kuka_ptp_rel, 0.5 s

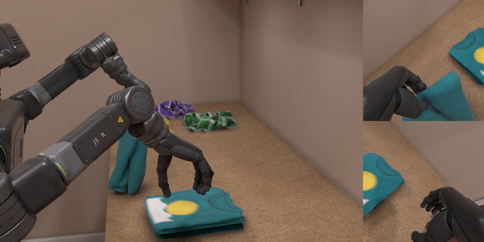R joints 120 74 -86 113 87 -77 30, 484 -329 183, 0 0 -100, 98 18 0, 52, tips 15 13 124, 21 80 125, 4 80 125, -13 81 122, -27 83 110. L joints 127 38 -82 115 90 -96 76, 439 107 233, -9 0 -100, -100 0 9, 4, tips 13 -39 123, 21 -57 125, 4 -58 126, -13 -52 122, -28 -54 109. Torso joints 183. Base. Camera 318 -1195 576, 19 95 -27, 98 -20 -4

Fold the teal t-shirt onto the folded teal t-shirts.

R: PTP_REL {A1 -0.06, A2 0.11, A3 -0.04, A4 0.18, A5 -0.06, A6 0.07, A7 0.07}
R: GRIP(51.6)
L: PTP_REL {A1 -6.58, A2 -4.19, A3 -4.51, A4 -15.22, A5 -3.37, A6 5.27, A7 -10.88}
L: GRIP(0.0)
L: SET_little({little_x -0.1, little_y 1.2, little_z 0.0})
